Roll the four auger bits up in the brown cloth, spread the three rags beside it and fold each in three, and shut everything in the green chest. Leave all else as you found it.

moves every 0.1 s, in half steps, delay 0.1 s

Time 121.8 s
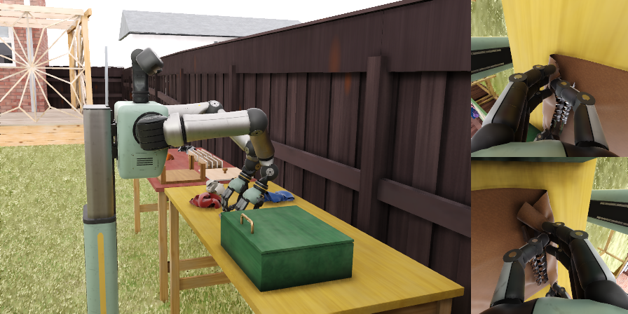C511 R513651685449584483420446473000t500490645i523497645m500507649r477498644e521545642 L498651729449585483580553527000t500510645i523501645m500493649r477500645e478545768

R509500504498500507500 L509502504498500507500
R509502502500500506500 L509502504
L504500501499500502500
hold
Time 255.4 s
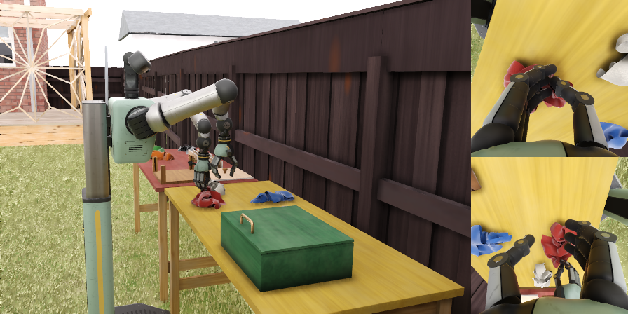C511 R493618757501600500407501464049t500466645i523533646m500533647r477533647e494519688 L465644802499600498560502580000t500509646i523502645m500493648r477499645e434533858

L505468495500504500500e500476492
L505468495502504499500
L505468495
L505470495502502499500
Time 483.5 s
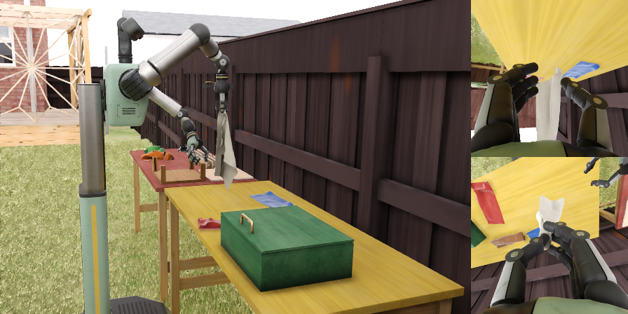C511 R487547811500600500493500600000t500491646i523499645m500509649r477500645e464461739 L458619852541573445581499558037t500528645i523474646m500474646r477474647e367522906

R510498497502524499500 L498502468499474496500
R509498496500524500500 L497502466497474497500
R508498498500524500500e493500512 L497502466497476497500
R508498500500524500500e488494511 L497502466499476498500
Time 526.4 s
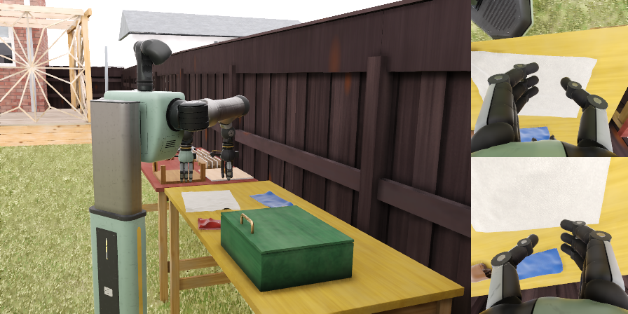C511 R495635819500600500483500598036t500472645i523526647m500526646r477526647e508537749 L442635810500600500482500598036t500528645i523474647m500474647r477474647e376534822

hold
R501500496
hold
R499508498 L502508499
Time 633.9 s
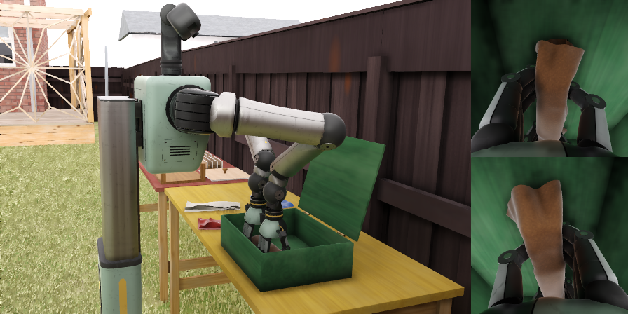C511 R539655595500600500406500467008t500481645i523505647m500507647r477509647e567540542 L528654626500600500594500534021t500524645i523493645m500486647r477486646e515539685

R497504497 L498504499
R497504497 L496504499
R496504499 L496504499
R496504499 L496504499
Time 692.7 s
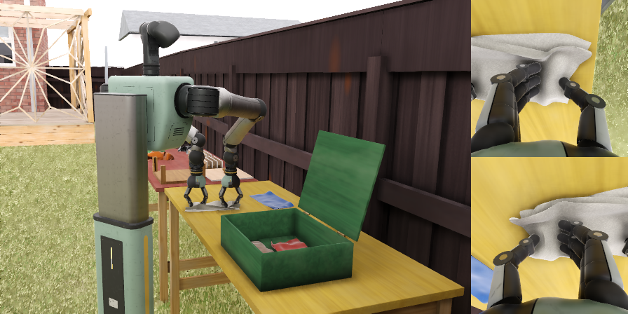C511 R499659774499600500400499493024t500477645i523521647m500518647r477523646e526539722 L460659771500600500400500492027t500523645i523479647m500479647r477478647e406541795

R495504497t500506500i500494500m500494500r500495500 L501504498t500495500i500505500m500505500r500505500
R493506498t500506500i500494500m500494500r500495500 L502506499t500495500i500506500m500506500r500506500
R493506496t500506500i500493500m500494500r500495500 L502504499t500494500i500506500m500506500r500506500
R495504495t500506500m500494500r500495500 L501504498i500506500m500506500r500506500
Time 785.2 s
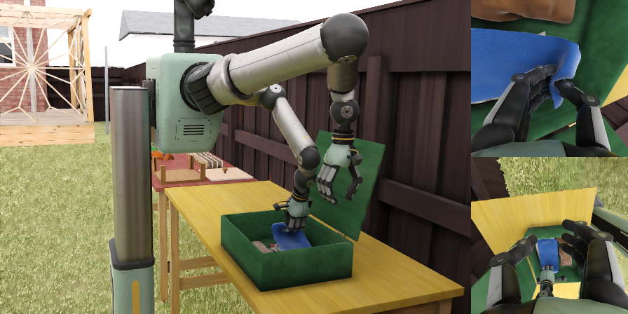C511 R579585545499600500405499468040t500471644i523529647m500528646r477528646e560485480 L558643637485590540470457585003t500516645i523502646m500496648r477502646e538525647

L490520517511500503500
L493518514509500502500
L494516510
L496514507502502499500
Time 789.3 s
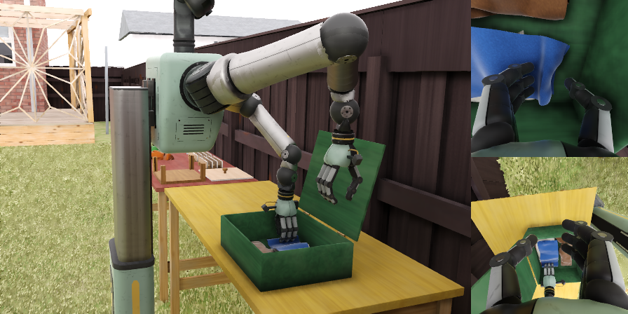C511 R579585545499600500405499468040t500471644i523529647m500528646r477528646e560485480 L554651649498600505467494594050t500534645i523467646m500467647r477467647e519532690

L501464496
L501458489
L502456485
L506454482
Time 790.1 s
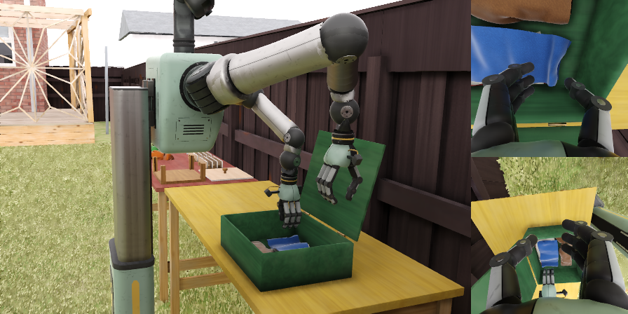C511 R579585545499600500405499468040t500471644i523529647m500528646r477528646e560485480 L556635643498600505467494594050t500534645i523467646m500467647r477467647e521522690

hold
L498498501
hold
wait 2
L502506485
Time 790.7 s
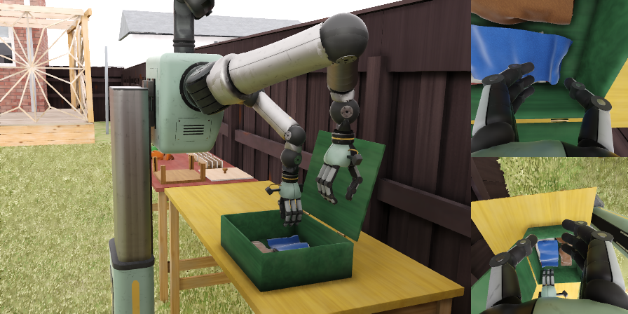C511 R579585545499600500405499468040t500471644i523529647m500528646r477528646e560485480 L556634642498600505467494594050t500534645i523467646m500467647r477467647e521522689

L508512469498500499500
L511514462
L511512464498500499500
L511512464498500499500
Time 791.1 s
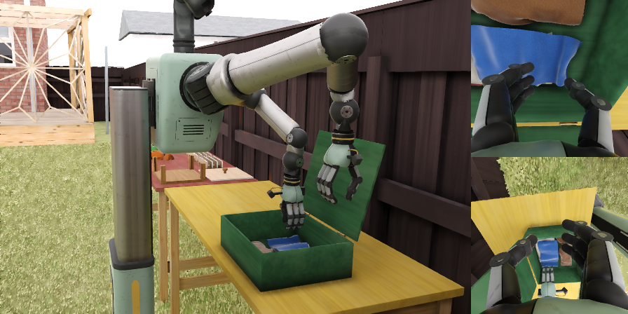C511 R579585545499600500405499468040t500471644i523529647m500528646r477528646e560485480 L558637636498600504467496594050t500534645i523467646m500467647r477467647e525525684

L511512462498500499500
L511512462498500499500
L511512464498500499500
L509514464498500499500
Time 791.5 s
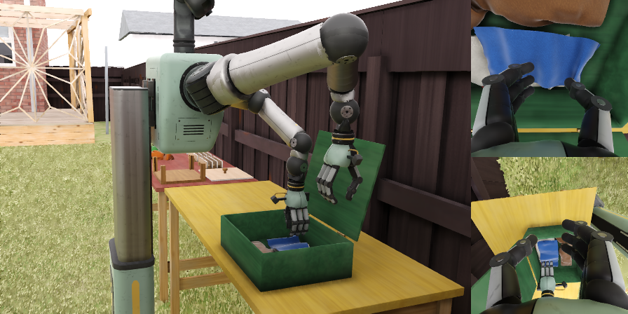C511 R579585545499600500405499468040t500471644i523529647m500528646r477528646e560485480 L561640628499600502467497594050t500534645i523467646m500467647r477467647e528529678

L510514466498500499500e513510470
L510514468e512510468
L509516471e510514468
L507518471499500498500e508518469
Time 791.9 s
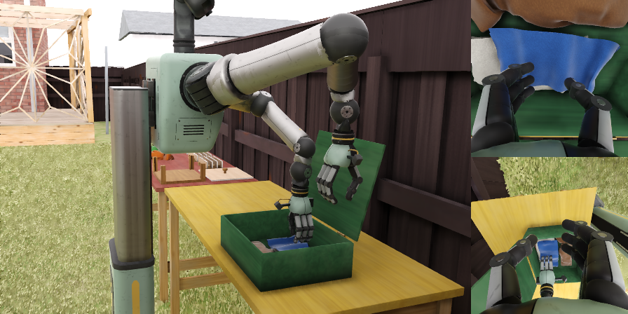C511 R579585545499600500405499468040t500471644i523529647m500528646r477528646e560485480 L564643620499600501467499594050t500534645i523467646m500467647r477467647e530532671

L506520474e508516469
L508518475
L508518477
L507520478
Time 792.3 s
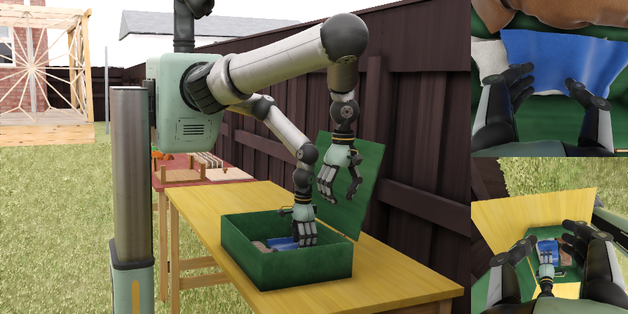C511 R579585545499600500405499468040t500471644i523529647m500528646r477528646e560485480 L566648614500600501467499594050t500534645i523467646m500467647r477467647e532535664

L503522481
L501524487
L500524492
L499514498
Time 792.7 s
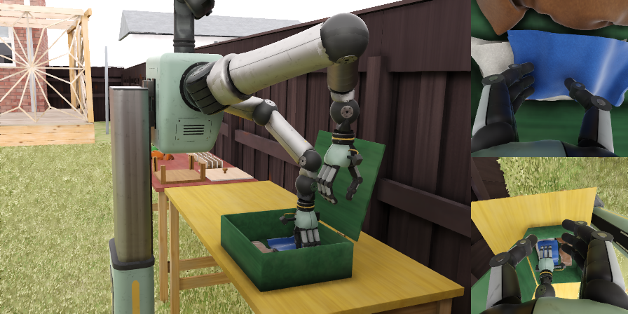C511 R579585545499600500405499468040t500471644i523529647m500528646r477528646e560485480 L567653610500600501467499594050t500534645i523467646m500467647r477467647e532539659

L498504501
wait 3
Lt500501500
L496500501
hold
L496500501
L498500501
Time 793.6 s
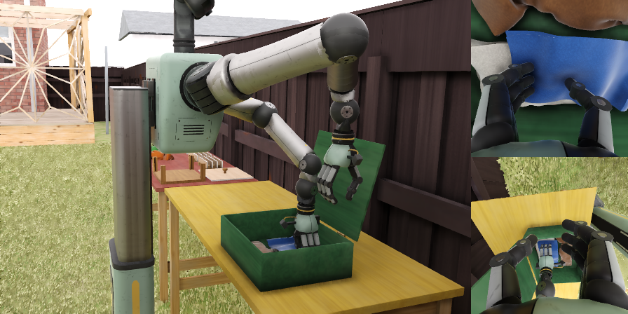C511 R579585545499600500405499468040t500471644i523529647m500528646r477528646e560485480 L567654610500600501467499594050t500535645i523467646m500467647r477467647e532540659

L498502501
hold
L498500499
L499500496
L500500494
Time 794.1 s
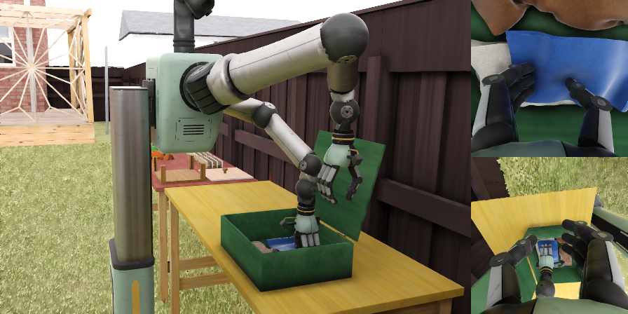C511 R579585545499600500405499468040t500471644i523529647m500528646r477528646e560485480 L568655609500600501467499594050t500535645i523467646m500467647r477467647e532540658

L500500492
L500500492
L502500491
L501500489
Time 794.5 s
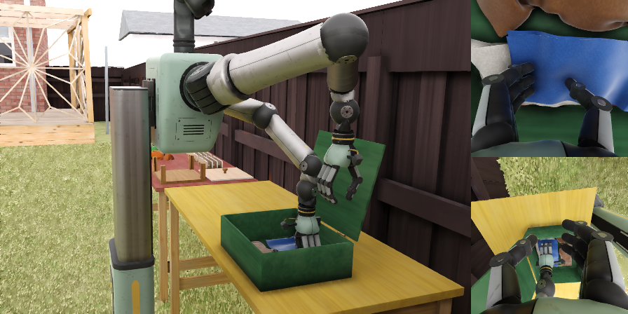C511 R579585545499600500405499468040t500471644i523529647m500528646r477528646e560485480 L568655608500600501466499594051t500535645i523467646m500467647r477467646e532540656

L501500489
L502500491t500500501
L500500494
L498500494
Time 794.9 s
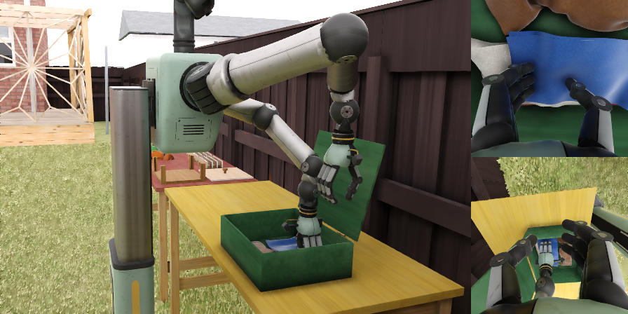C511 R579585545499600500405499468040t500471644i523529647m500528646r477528646e560485480 L569655605500600501467499594051t500535645i523467646m500467647r477468646e533541654

L499500496t500499500
Lr500499501
Lr500498501
hold
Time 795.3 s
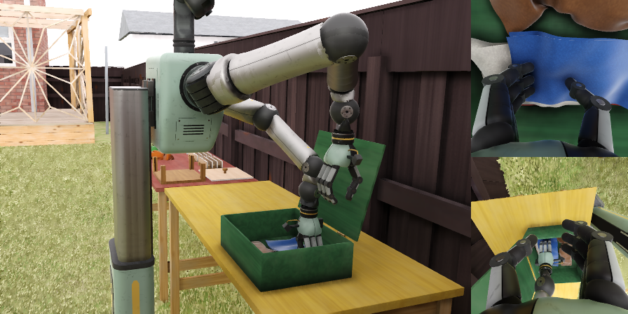C511 R579585545499600500405499468040t500471644i523529647m500528646r477528646e560485480 L569655605500600501467499594050t500534645i523467647m500467647r477467647e533541653

Lt500499499r500498500
Li500499501
hold
L498498501t500499500
L498496501
L496494501i500499500
L496488501t500501500
L497480503t500501500r500501500
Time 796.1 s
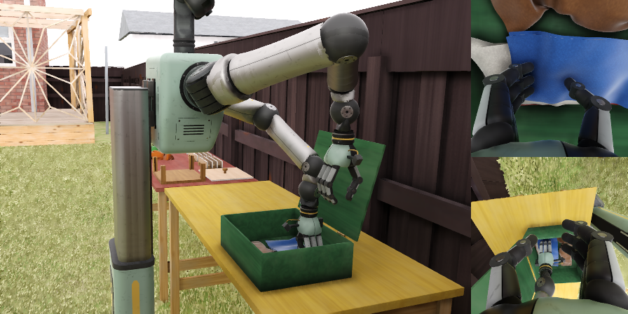C511 R579585545499600500405499468040t500471644i523529647m500528646r477528646e560485480 L569654604500600501467499594050t500534645i523467647m500467647r477466647e533540654

L496472507r500501500
L495466514
L491460521
L488452526
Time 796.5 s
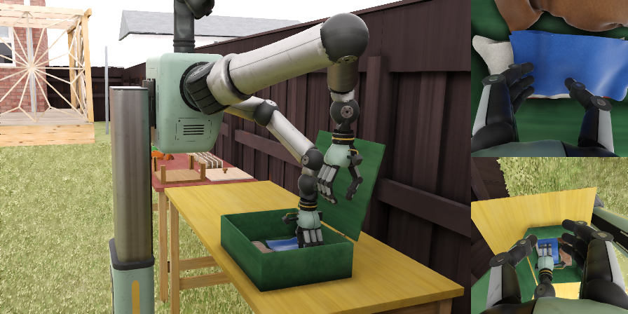C511 R579585545499600500405499468040t500471644i523529647m500528646r477528646e560485480 L568647607500600501467499594050t500535645i523467647m500467647r477467647e533536659

L484448535
L483444544
L480448551
L477450556e484462556
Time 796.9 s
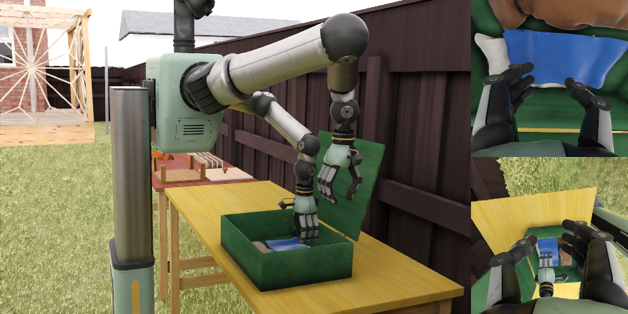C511 R579585545499600500405499468040t500471644i523529647m500528646r477528646e560485480 L565635617500600501467499594050t500535645i523466647m500467647r477467647e531529671

L477458554e483462552
L477464554
L482478540
L492488519
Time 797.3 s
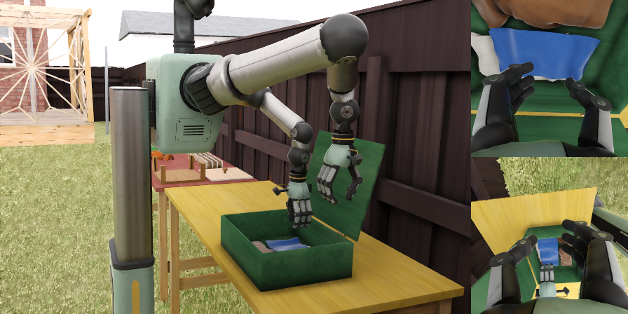C511 R579585545499600500405499468040t500471644i523529647m500528646r477528646e560485480 L561629626500600501467499594050t500535645i523466647m500467647r477467647e527522681

L497498503
hold
hold
hold
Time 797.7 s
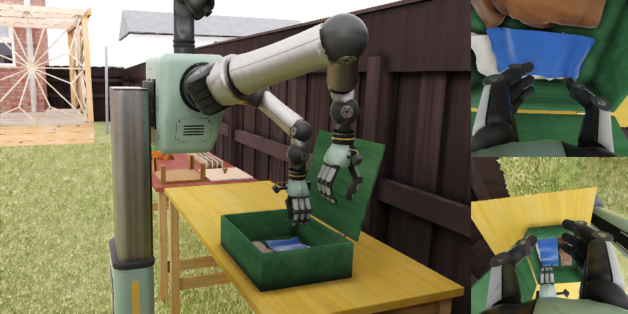C511 R579585545499600500405499468040t500471644i523529647m500528646r477528646e560485480 L561629627500600501467499594050t500535645i523466647m500467647r477467647e527522681

R494484510t500501500i500497499m500498500r500499500 L494476508498504501500t500498500i500503500m500502500r500502500
R491472519t500504500i500495499m500495500r500496500 L492452517496508501500t500499500i500501500m500501500r500501500
R490466523i500495500 L492442519498512499500t500496499i500503499m500502499r500503499
R490466523t500504500i500496500m500496500r500496500 L491444519500516500500t500499500m500501500r500502500
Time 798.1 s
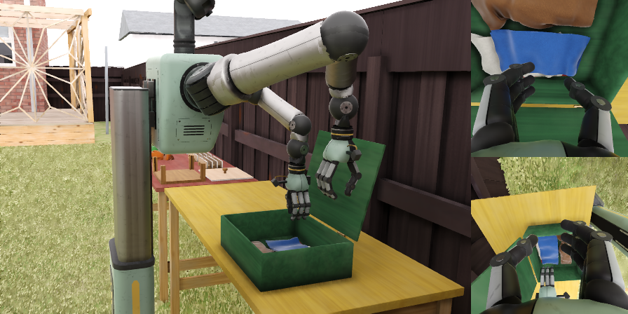C511 R578580548499600500405499468033t500473644i523524646m500524646r477524646e560483482 L560619630500600500474500596047t500533644i523469647m500469646r477469646e524517686

R492466523t500500501i500501500m500500501r500501500 L494442518500518500500i500501500r500501500
R493468520501500502500t500503500i500499500m500498500r500499500 L496444518500518500500t500497500i500502500m500502500r500502500e489458515
R493468520t500500501m500499500 L498444517501518502500t500499500i500501500m500501500r500501500e492440510
R491466521t500501499i500500501r500500501 L501442518499520502500t500499500e491438506
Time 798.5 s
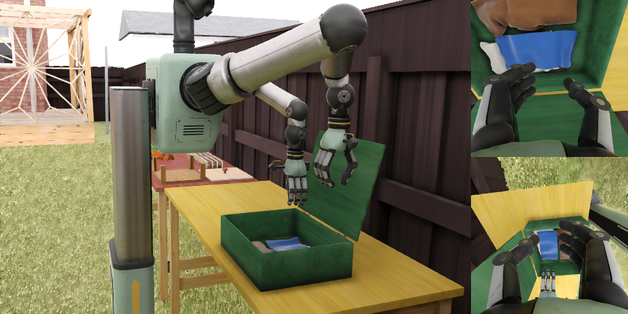C511 R577574552499600500405499468030t500475645i523524646m500523647r477524646e561479484 L560609633500600500485500599044t500532645i523470646m500470646r477470647e522507689

R492466523498498501500t500504499i500498500m500497499r500498500 L501442520498522501500t500496500i500502500m500503500r500503500e487448507
R492468523t500502500m500499500 L499446521500522500500t500499500i500500501m500501500r500501500e486454508
R490468523t500503500m500499500r500499500 L502444522500522500500t500496500i500502500m500502500r500502500e486444502
R490466523t500500501m500501500r500499500 L504442522500524500500t500501500i500501500m500500501r500499500e485442500
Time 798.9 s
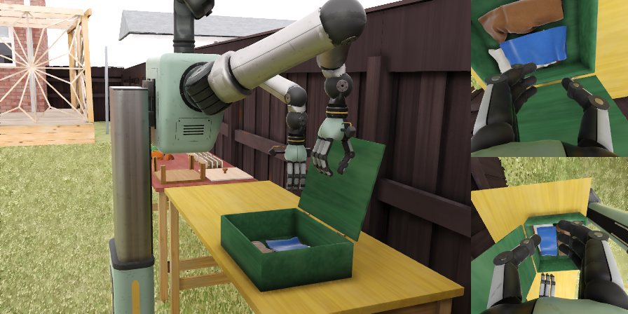C511 R576567557498600499406498467027t500477644i523522646m500522646r477522646e561474489 L561596637500600499502501600041t500530645i523471647m500471646r477472647e519495691

R491468521501500502500 L501444520501524502500i500500499m500500501e484452502
R493468520e493470522 L501444520499524502500m500499500r500499500e483462505
R493466520t500499500e487460522 L503444520498526501500i500499500m500500499
R491466521e490464523 L504442522500526500500
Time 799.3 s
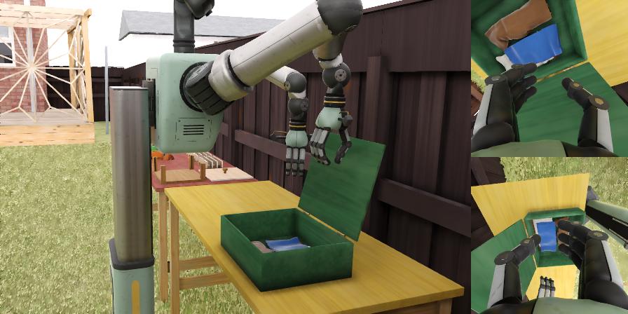C511 R575560561498600499406497467028t500477645i523522646m500522646r477522646e559468493 L562584642499600499521501598042t500530645i523471646m500471647r477471647e514485692

R489468521 L501444520500526500500
R492468523 L503442520500526500500e481456497
R492470523501498502500 L504446522500526500500e480450489
R490472523 L507446521498528501500e482456488
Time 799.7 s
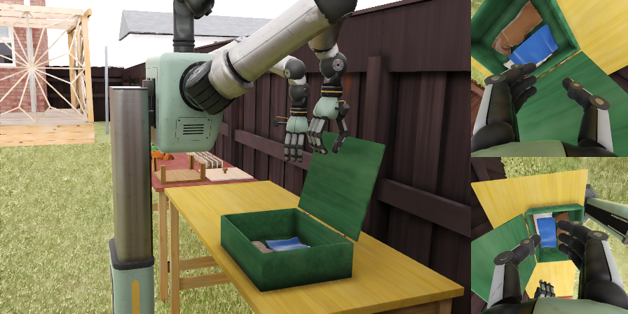C511 R573554566497600499406497467028t500476645i523522646m500522646r477522646e558463496 L563572647499600499540501592042t500531645i523471646m500471646r477471647e509476692

R489476528 L509448520498528501500e485466489
R490480532498500501500 L512450522500526500500
R488484534 L514454523501526502500
R487486537501500502500e497478538 L519454524499526502500
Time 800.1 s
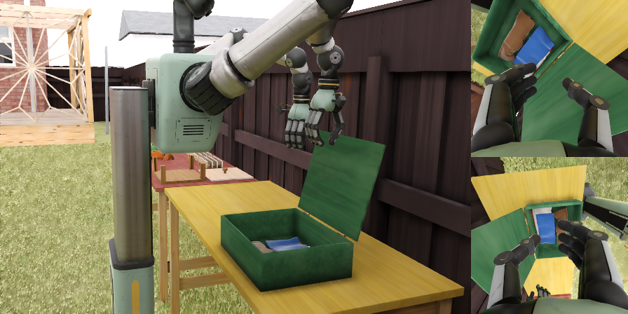C511 R572549573497600498406496466028t500476645i523522646m500522646r477522646e558460503 L566562651498600499558502581042t500531645i523471646m500471646r477471647e506469690

R488490534501500502500e492472539 L518456522498526501500
R488488534e494478541 L518454520500526500500
R487488537501500502500e500488539 L516454521500526500500
R487488537 L516454521500524500500
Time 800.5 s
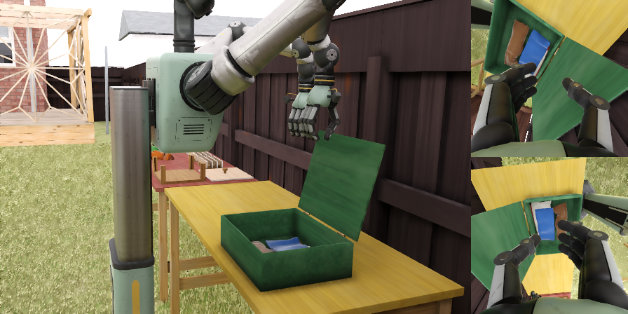C511 R569547581495600498406495466028t500476645i523522646m500522646r477522646e556455510 L571552656497600498573503568042t500531645i523471646m500471646r477471647e505463687

R487490537501500502500 L520460522498522501500
R487490537 L526464522498522501500
R489490536499500502500 L533476522500522500500
R489488536 L537484521500522500500
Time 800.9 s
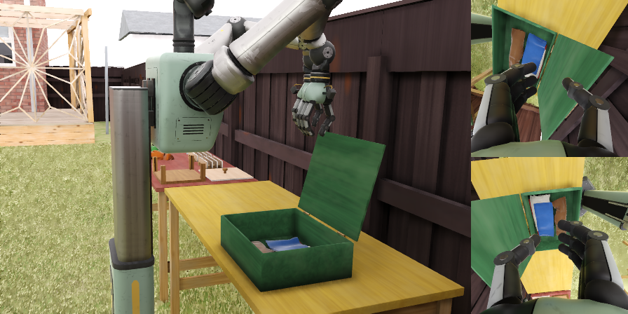C511 R567545589494600497406493466028t500476645i523522646m500522646r477522646e557454518 L577545661496600498584504555042t500531645i523471646m500471646r477471647e506460682

R487488537 L541492522500520500500
R486490535 L543496522500518500500
R486490535501500502500 L545498521498516501500
R488488534 L545498521498516501500
